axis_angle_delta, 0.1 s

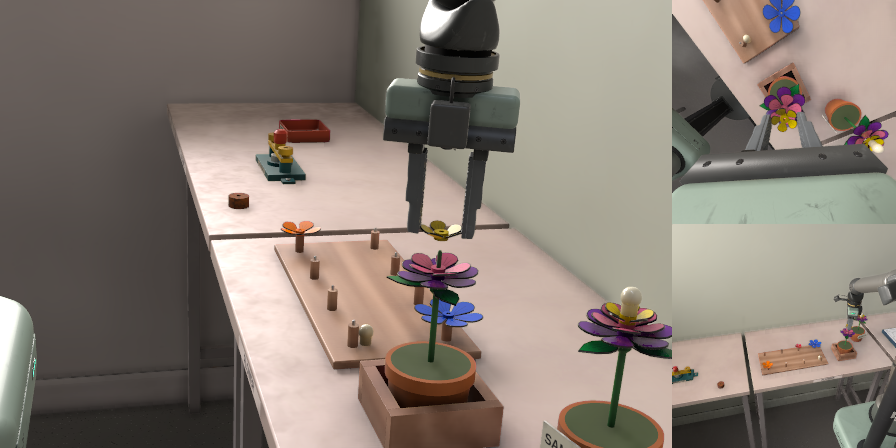R 510 -15 1056, -1 1 -100, 91 -41 -1, 37. Camera 224 -749 1312, 23 92 -32, 97 -23 4

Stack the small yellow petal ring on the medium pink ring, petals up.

position: 0.0 0.1 -0.3; rotation: -0.56 -0.81 -0.19 0.1; gripper: 3.5
